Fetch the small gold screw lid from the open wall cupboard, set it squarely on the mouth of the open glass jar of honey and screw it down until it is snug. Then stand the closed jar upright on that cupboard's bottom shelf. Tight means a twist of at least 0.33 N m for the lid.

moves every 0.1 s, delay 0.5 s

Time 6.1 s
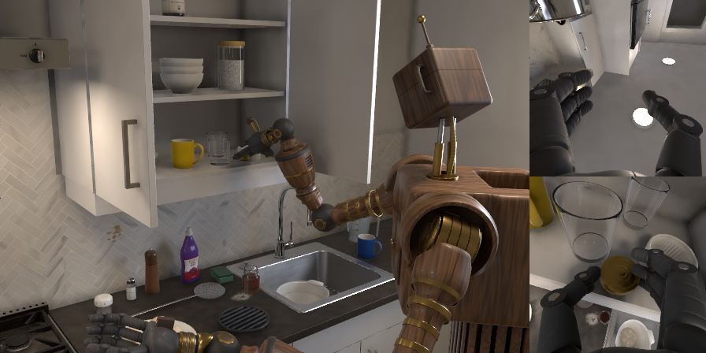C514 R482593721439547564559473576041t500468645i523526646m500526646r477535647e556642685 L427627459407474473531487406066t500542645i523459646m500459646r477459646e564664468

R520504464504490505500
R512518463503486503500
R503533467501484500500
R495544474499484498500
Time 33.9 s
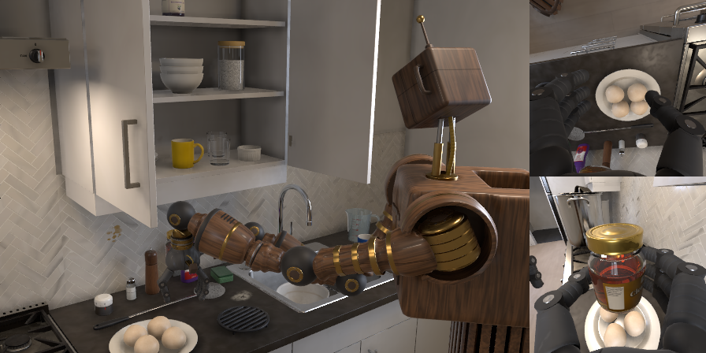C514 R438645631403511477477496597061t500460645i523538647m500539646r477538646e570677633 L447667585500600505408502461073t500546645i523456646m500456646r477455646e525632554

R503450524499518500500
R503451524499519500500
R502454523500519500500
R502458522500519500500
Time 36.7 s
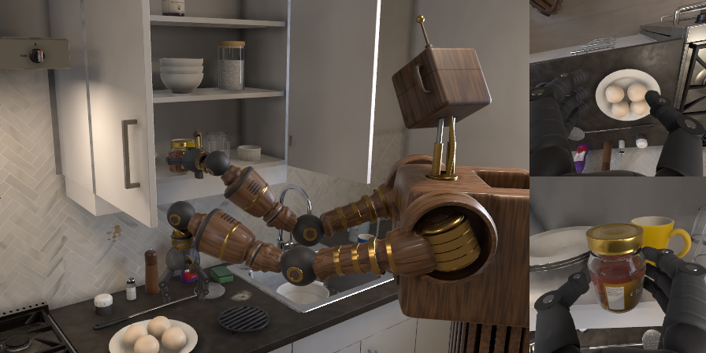C514 R432590680441510580580498560061t500460645i523538647m500539646r477538646e536635630 L447667585500600505408502461073t500546645i523456646m500456646r477455646e525632554

R501502500
hold
R501500500
hold
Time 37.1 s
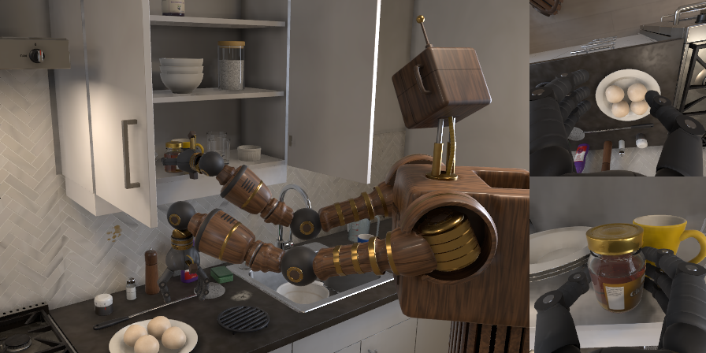C514 R427592686441510580580498560061t500460645i523538647m500539646r477538646e535632635 L447667585500600505408502461073t500546645i523456646m500456646r477455646e525632554

R501501501t500528493i500487498m500485498r500486498
Rt500510499i500496500m500495500r500495500
Rt500499500i500501500m500501500r500501500
Rt500498500i500502500m500502500r500502500
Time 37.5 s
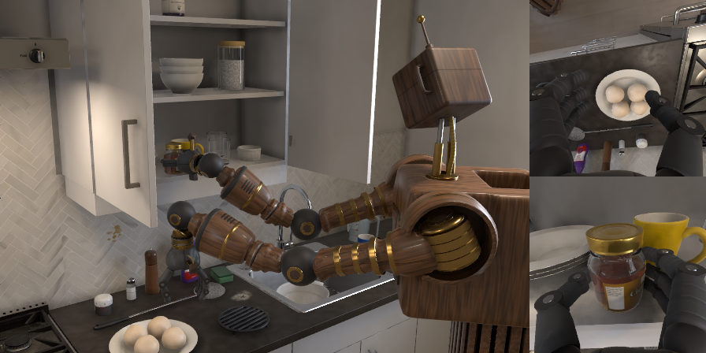C514 R427593686441510580580498560061t500460645i523538647m500539646r477538646e535632636 L447667585500600505408502461073t500546645i523456646m500456646r477455646e525632554

Rt500497500i500503500m500503500r500503500
Ri500503500m500503500
R501500499m500502500r500502500
R505498493
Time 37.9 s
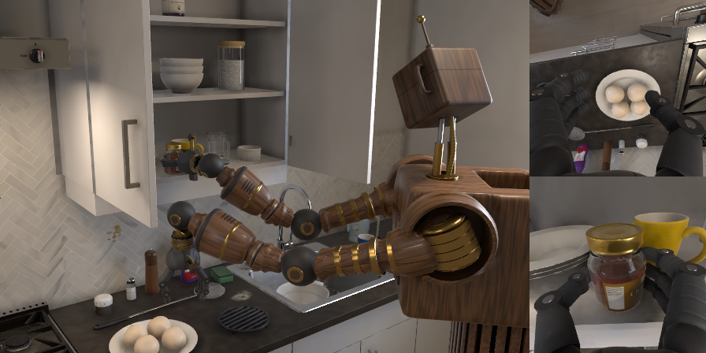C514 R427593686440510580580498560063t500458645i523538647m500539646r477539646e535632636 L447667585500600505408502461073t500546645i523456646m500456646r477455646e525632554

R509497487t500496500i500505500m500504500r500505500
R512497483500501500500t500492500i500509500m500508500r500509500
R514497480500502499500
R515497474500504500500
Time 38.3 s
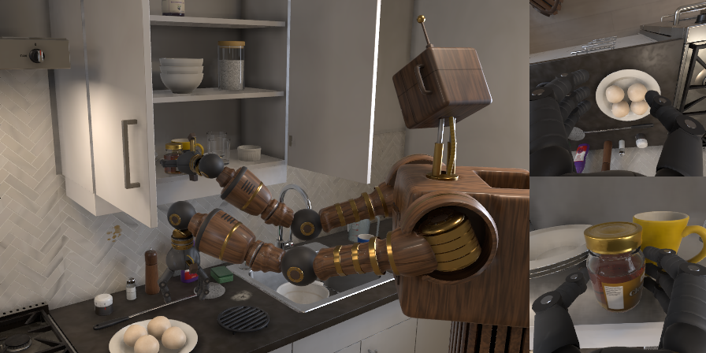C514 R427593686441510580580498560069t500456645i523541647m500542646r477541646e535632636 L447667585500600505408502461073t500546645i523456646m500456646r477455646e525632554

R516497471500505500500
R514498474500505500500
R511498480500504500500
R506499490
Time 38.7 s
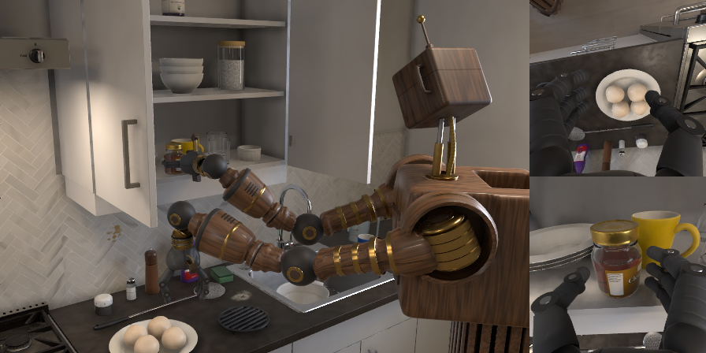C514 R432593679442510580581498559080t500450645i523548647m500548647r477548646e537636630 L447667585500600505408502461073t500546645i523456646m500456646r477455646e525632554

R502499498500501500500
hold
hold
hold
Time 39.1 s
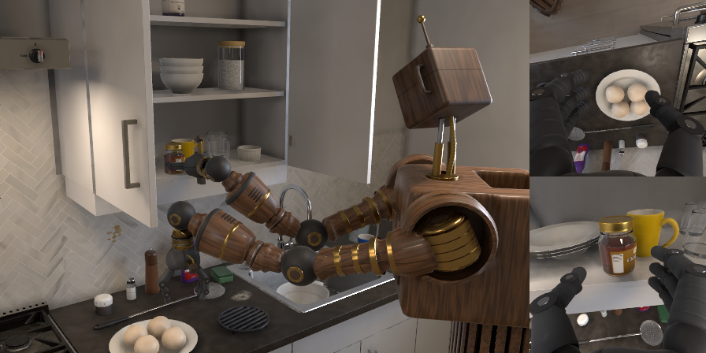C514 R438592668447510584585498553084t500448645i523550647m500550646r477550646e538636621 L447667585500600505408502461073t500546645i523456646m500456646r477455646e525632554

hold
hold
R500500499
R500500499
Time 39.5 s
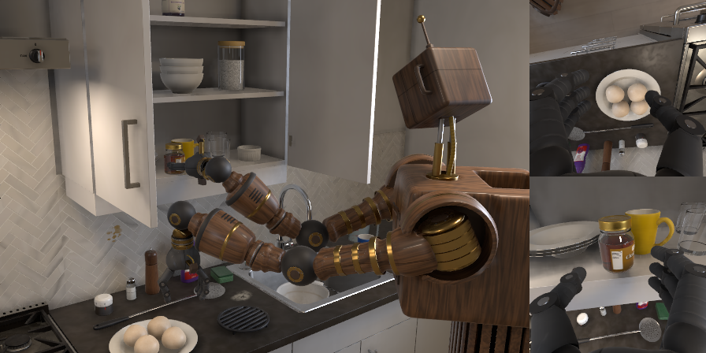C514 R439592668448510585585498553084t500448645i523550647m500550646r477550646e538636620 L447667585500600505408502461073t500546645i523456646m500456646r477455646e525632554

hold
hold
hold
hold
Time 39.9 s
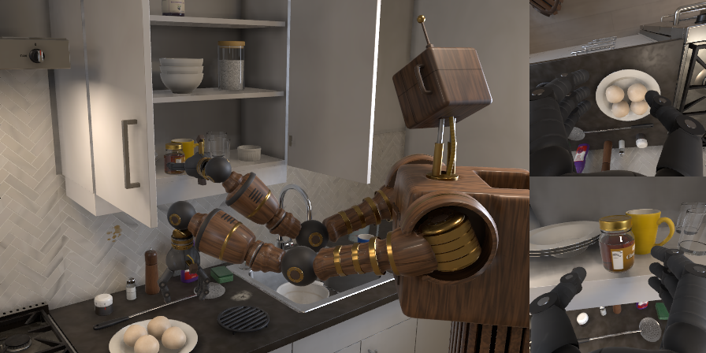C514 R438592668448510585585498553084t500448645i523550647m500550646r477550646e538636620 L447667585500600505408502461073t500546645i523456646m500456646r477455646e525632554

hold
hold
hold
hold
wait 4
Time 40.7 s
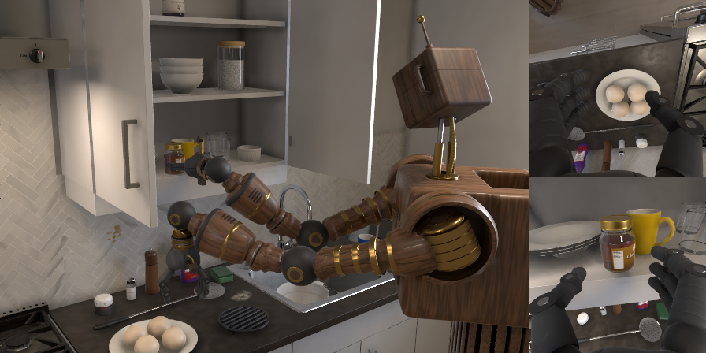C514 R438592667448510585585498553084t500448645i523550647m500550646r477550646e538636620 L447667585500600505408502461073t500546645i523456646m500456646r477455646e525632554

hold
hold
hold
hold
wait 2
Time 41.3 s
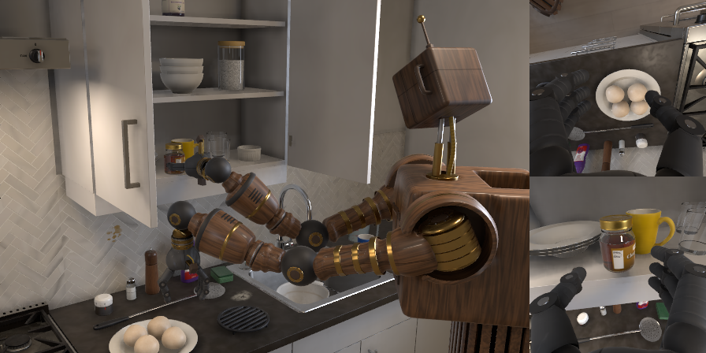C514 R438592667448510585585498553084t500448645i523550647m500550646r477550646e538636620 L447667585500600505408502461073t500546645i523456646m500456646r477455646e525632554

hold
hold
hold
hold
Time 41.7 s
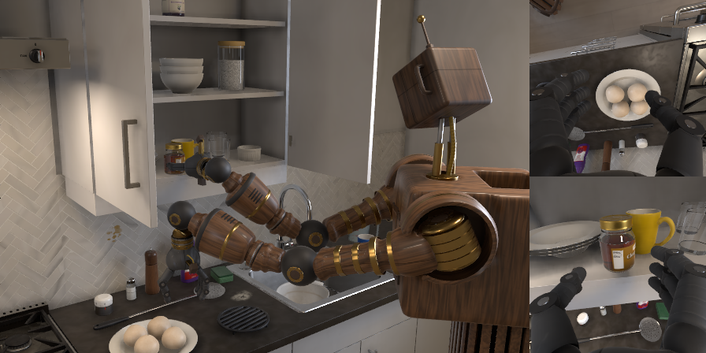C514 R438592667448510585585498553084t500448645i523550647m500550646r477550646e538636620 L447667585500600505408502461073t500546645i523456646m500456646r477455646e525632554

done
